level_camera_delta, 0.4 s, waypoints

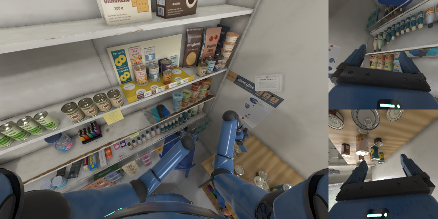R 499 668 312, 60 72 -35, 50 0 86, 94. L 172 726 411, 24 72 65, -94 0 34, 94. Base. Head 0 49. Camera 903, 0 75 66, 100 0 0

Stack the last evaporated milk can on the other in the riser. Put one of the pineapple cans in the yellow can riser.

R555536470500532500500 L503500502 B500500501 E502500
